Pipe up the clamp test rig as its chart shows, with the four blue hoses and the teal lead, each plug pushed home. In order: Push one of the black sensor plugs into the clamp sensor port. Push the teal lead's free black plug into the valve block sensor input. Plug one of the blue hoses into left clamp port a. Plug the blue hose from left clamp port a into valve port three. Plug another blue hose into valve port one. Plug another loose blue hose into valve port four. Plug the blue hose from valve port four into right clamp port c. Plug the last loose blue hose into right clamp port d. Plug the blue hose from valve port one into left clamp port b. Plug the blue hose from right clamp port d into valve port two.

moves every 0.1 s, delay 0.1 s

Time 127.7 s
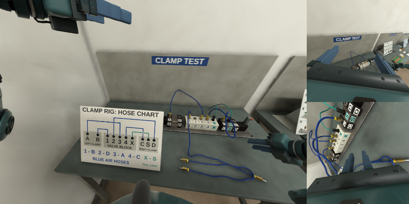C536 R617610319470572562557566451024e635529224 L478494331565517574575503433110e400546290

R446513476481514529500e501497506
R439512482478513527500e503497520
R436513484476513526500e504500529
R436514485474514524500
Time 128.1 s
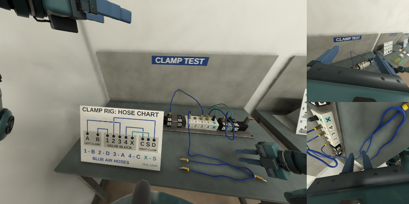C536 R594615309451572549517563424024e635527225 L478493331565517574575503434110e400546290

R439515487473514521500
R441519489472513518500
R443522492472512516500
R449523495473512512500
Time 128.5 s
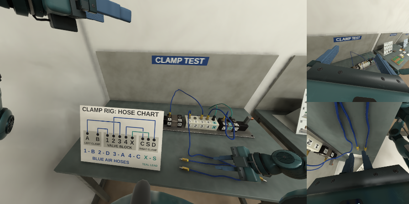C536 R568622304437572530487529405024e636531240 L478493331565517574575503434110e400546290

R458521497476511509500
R476513499485507505500
R492505500
hold
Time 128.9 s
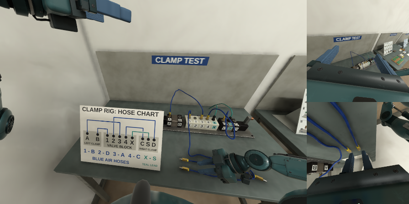C536 R554629303432571518474500403024e636547250 L478493331565517574575503434110e400546290

hold
R495502501500500500506
R489505503
R481509505500499500500
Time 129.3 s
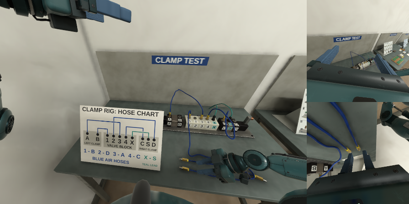C536 R553630303432571518474500403030e636548250 L478493331565517574575503434110e400546290

R476512506
R475514507500499500500
R478514506500499500500
R485514503
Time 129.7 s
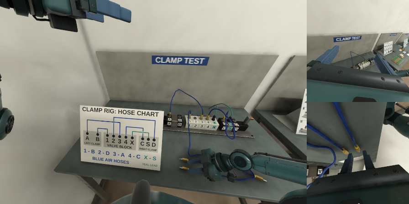C536 R543635305431571517475499403030e633559255 L478493331565517574575503434110e400546290

R493513501
R498513500
R500511500
R501507500
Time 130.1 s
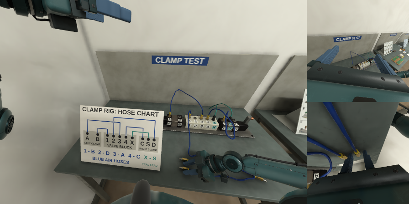C536 R540640306431571517475499403030e631566257 L478493331565517574575503434110e400546290

hold
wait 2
R501503499
R501501499
R502501499
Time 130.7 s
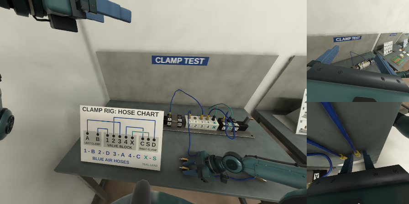C536 R540641306431570518475500403030e631566257 L478493331565517574575503434110e400546290

R503501499
hold
hold
hold
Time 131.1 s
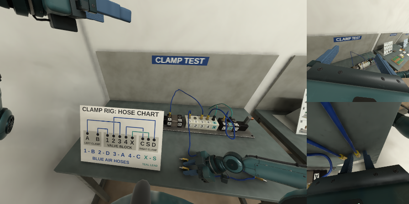C536 R541640306431570517475500403030e631566257 L478493331565517574575503434110e400546290

R502501500500500499470
hold
R501500499499500500500
hold
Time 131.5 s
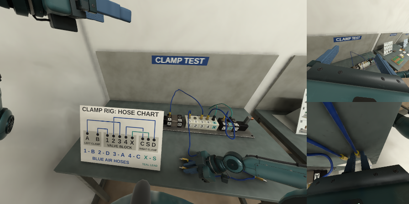C536 R541640306432571517476500403014e631565256 L478493331565517574575503434110e400546290

hold
hold
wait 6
R500495500
R500487500
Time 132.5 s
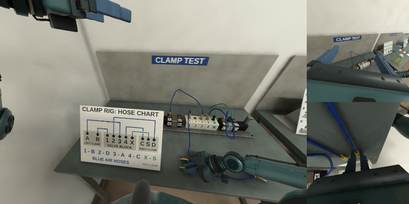C536 R541640306431571517475499403013e631565256 L478493331565517574575503434110e400546290

R503477500502499500500
R508471499504499499500
R520468498508497498500
R532470496512495496500
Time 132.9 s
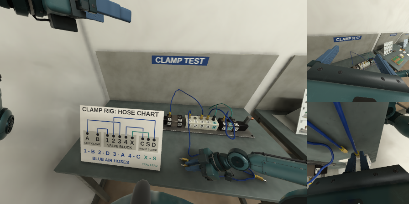C536 R543632305432571518476502403013e633559255 L478493331565517574575503434110e400546290

R538478495514494495500
R538485494515494494500
R539489495515494494500e501460479
R542490495516493492500e500469470
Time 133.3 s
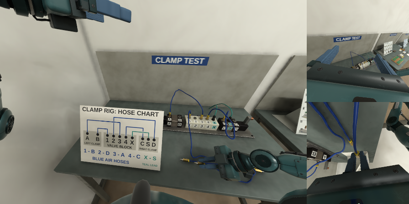C536 R557622304435571527484522404013e637539247 L478493331565517574575503434110e400546290

R545489496517493491500e498479462
R549490497517492490500
R556492499518491488500
R562494503520490485500
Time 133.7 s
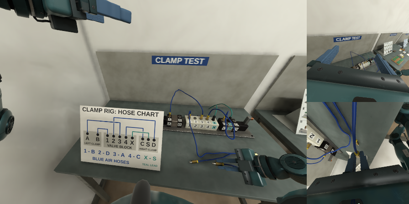C536 R575618302441571538497545411013e636529233 L478493331565517574575503434110e400546290

R564496506520490483500
R566497509519490481500
R566498509517490481500
R565498510516490480500
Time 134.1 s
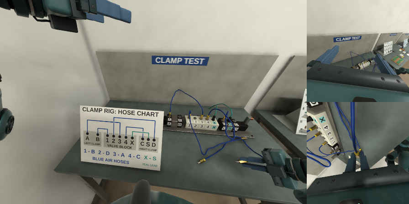C536 R602616305452571551522566428013e634530218 L478493331565517574575503433110e400546290

R561497512515490479500
R556496519514490477500
R544495530512490476500
R529493542511490476500
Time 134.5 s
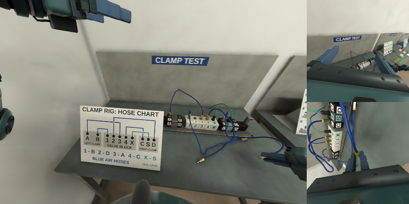C536 R628614310465571561551569449013e633537214 L478493331565517574575503433110e400546290

R516490554510490475500
R507488561508491475500
R502488564506491474500
R501488565505490474500
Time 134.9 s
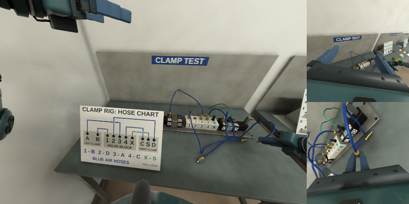C536 R636611331481572567579552467013e636538227 L478493331565517574575503434110e400546290

R501488565504490474500
R501489563503491475500
R501494556501493478500
R501501545500494482500
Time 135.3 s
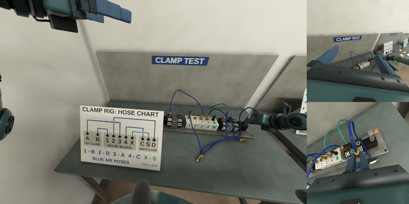C536 R637606357498572570596521482013e637542248 L478493331565517574575503434110e400546290

R501511531500495487500
R500516518500497492500
R500512507
hold
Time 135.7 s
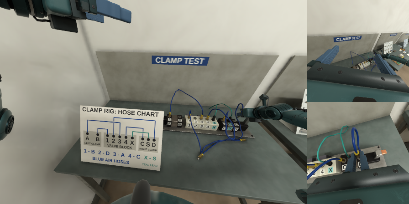C536 R637609371507571570599501489013e634548261 L478493331565517574575503434110e400546290

hold
hold
hold
R499504500
R499507500
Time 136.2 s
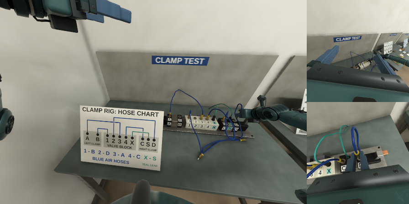C536 R637611372507571570599501489013e633549261 L478493331565517574575503434110e400546290

R499511500
R500512500
R500511500
R500509500
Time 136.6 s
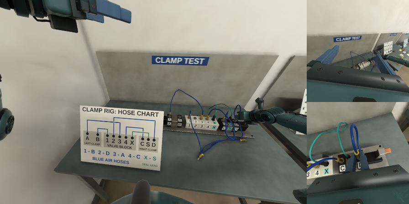C536 R637615372507571570599501489013e633550262 L478493331565517574575503434110e400546290

R499508500
R500507500
R500505500
R500504499499500500500
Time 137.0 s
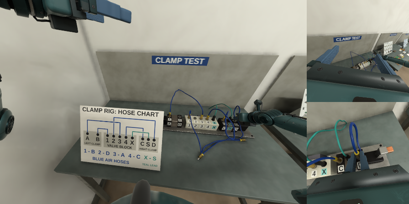C536 R637618372508570571599501489013e633551263 L478493331565517574575503434110e400546290

R499502499
hold
R499502499
R499504499
R500507499
R500511499
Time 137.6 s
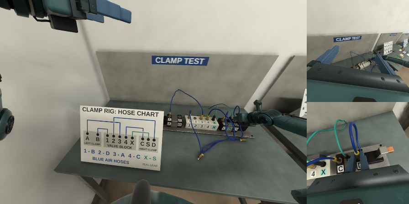C536 R637618372508571570599501488013e632551264 L478493331565517574575503434110e400546290

R500514499
R500515500
R500516500
R500516500499500500500
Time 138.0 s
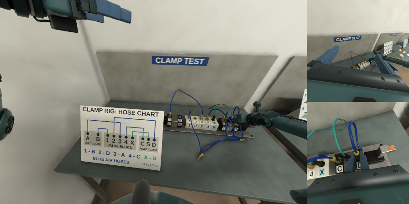C536 R637620373508570571599501488013e632552265 L478493331565517574575503434110e400546291

R500516499500499500500
R500512499501500499500
R500511499500500499500
R501506500497500500500
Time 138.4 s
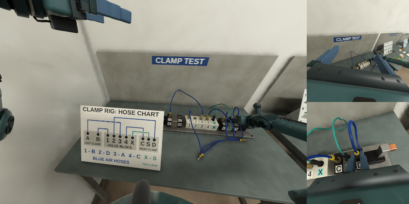C536 R637621372508567574599501489013e633552264 L478493331565517574575503434110e400546291

R500501500495500501500
R500498500495500500500
R500495500496500500500
hold
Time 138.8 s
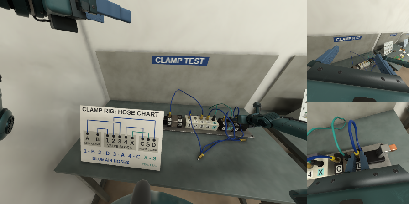C536 R637621372508570571599500489013e632552264 L478493331565517574575503434110e400546290

hold
hold
R500497500501500500511
R500500501
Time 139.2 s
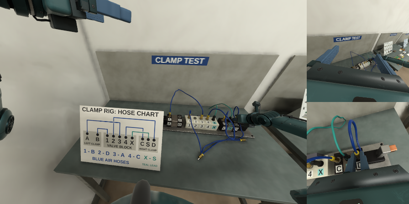C536 R637621372507572569599500489013e632552264 L478493331565518574575503434110e400546290

R500502500
R500502500
R500498497
R499494493
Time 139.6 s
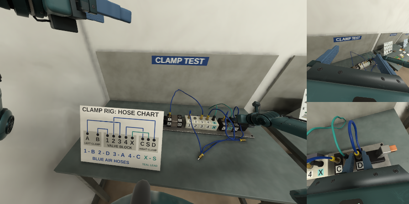C536 R637621372507571570599500489024e632552264 L478493331565517574575503434110e400546290

R499486487
R499478483
R498472481499499498500
R497471480499497494500
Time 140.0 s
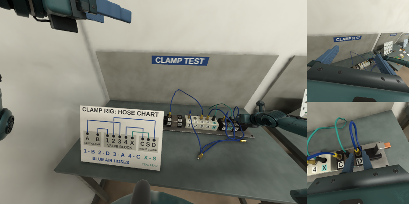C536 R637615367508571570599500489024e634549259 L478493331565517574575503434110e400546290

R497478483498494487500
R497490487496490480500
R497502490493486474500
R498510491490484470500
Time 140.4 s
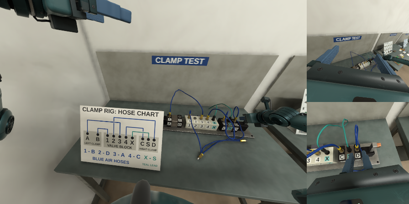C536 R635606360515571569598482498024e636544252 L478493331565517574575503434110e400546290

R498514491488483468500
R497514492486483468500
R497514492484483470500
R497514491482483471500
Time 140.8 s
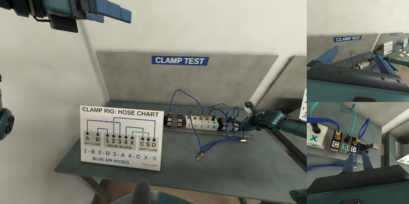C536 R634611356531571563578443526024e635546254 L478493331565517574575503434110e400546290

R497514490480483472500
R497514490478483473500e495506518
R497514491476484475500
R497513492475484476500
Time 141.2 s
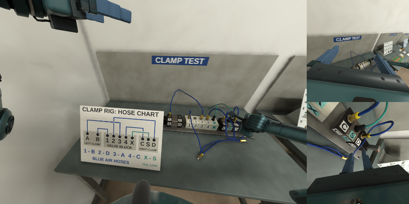C536 R633618352547571552540430560024e634549260 L478493331565517574575503434110e400546290

R496515490473484478500
R497515489471483480500
R496514490470484482500
R496513490470484484500
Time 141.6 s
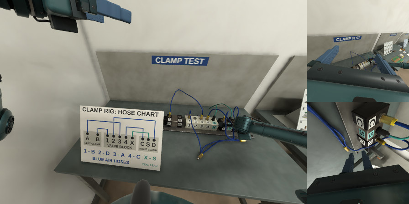C536 R632624348559571538502452588024e631552267 L478493331565517574575503434110e400546290

R496512491471485487500
R497511491473487490500
R498507495483492494500
hold
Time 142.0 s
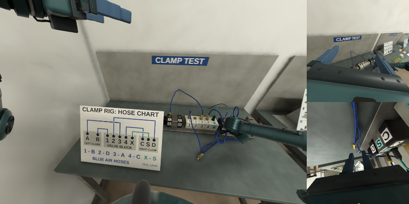C536 R630629344567571522475493597024e627555274 L478493331565517574575503434110e400546290

hold
hold
R500500500
hold
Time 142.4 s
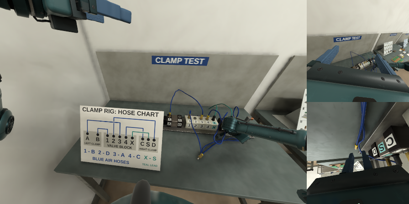C536 R630630344568571520473499596024e626556275 L478493331565517574575503434110e400546290

R504501499
R512504498
R522507497
R531510496
R531511495
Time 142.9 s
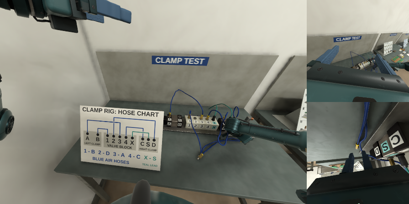C536 R635631343568571520473499596024e627556274 L478493331565517574575503434110e400546290

R524512496
R513512498
R505511499
R501508500
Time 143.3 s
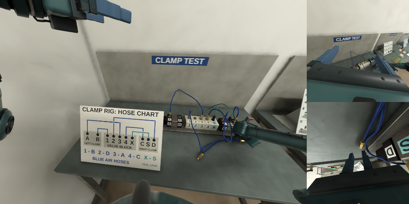C536 R645636342568571520473499596024e628556271 L478493331565517574575503434110e400546290

hold
hold
hold
hold
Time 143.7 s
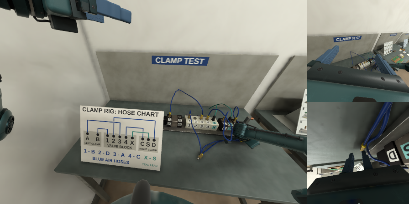C536 R645638342568571520473499596024e628557272 L478493331565517574575503434110e400546290

R500501497
R500501494
R500501491
R500500489
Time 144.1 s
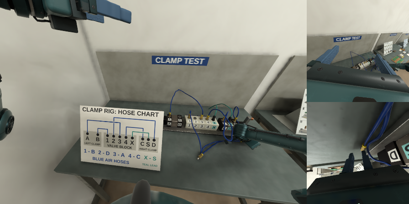C536 R645638341568571520473499596024e628557271 L478493331565517574575503434110e400546290

R500500488
R500500489
R500499490
R500497491
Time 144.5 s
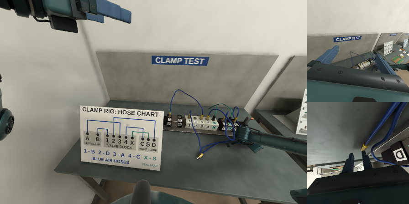C536 R645638336568571520473499596024e630556268 L478493331565517574575503434110e400546290

R497493495
R493489499
R481487502e499495505
R470487503
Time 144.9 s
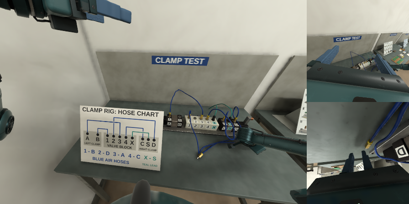C536 R644636334568571520473499596024e631554266 L478493331565517574575503434110e400546290

R465488504
R468489503
R480493502
hold
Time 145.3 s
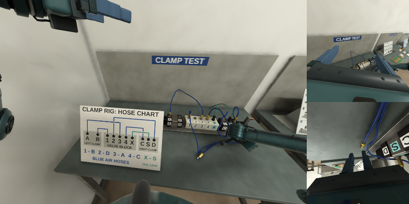C536 R631630335568571520472499596024e630553270 L478493331565517574575503434110e400546290

hold
hold
R500500500
R501500501500500500510
R509504503500502500500
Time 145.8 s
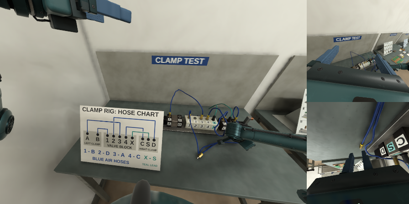C536 R629630335568571520473499596024e629554270 L478493331565517574575503434110e400546290

R518508506500504500500
R525512509500506500500
R527514510500506500500
R519515507500504500500
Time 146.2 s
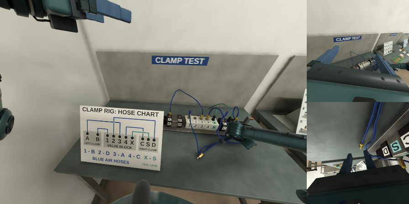C536 R635632337569571516478499597034e628555272 L478493331565517574575503434110e400546290

R509514504
R501511504
R499509504
R499509503
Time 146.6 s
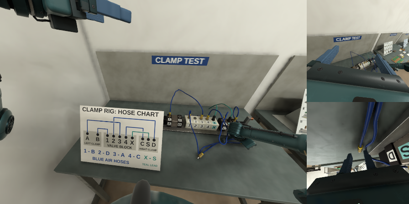C536 R640638340569571514481499598034e626558274 L478493331565517574575503434110e400546290

R500510501
R500507501
hold
hold
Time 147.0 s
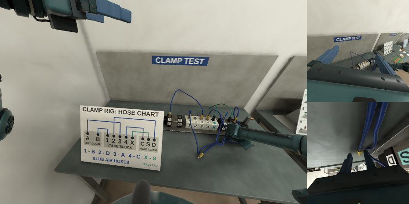C536 R641641341570570514482499598034e625559276 L478493331565517574575503434110e400546290

hold
R500503500
R499502500
R498501500
R497502500
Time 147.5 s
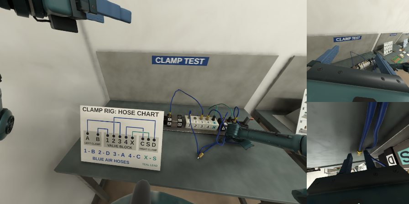C536 R640640341570570514481499598034e625559276 L478493331565517574575503434110e400546290

R497502500
hold
hold
hold
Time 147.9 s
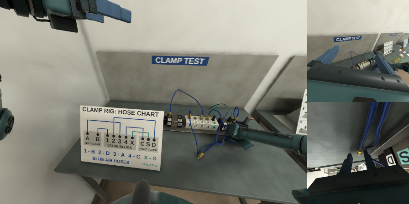C536 R640640341570570514482499598034e625559276 L478493331565517574575503434110e400546290

R499502501499500501466
R498501502
R499501502
R499501502
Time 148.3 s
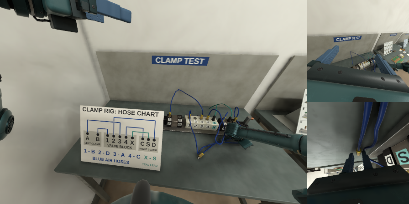C536 R639640341569571514482499598020e625559276 L478493331565517574575503434110e400546290

R500502502
R500502502
R500502502
hold
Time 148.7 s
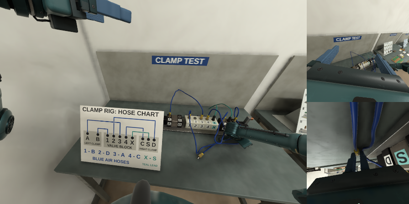C536 R639640342570571513482499598013e625559277 L478493331565517574575503434110e400546290

hold
hold
R500501501500499500510
R500501501500499500507
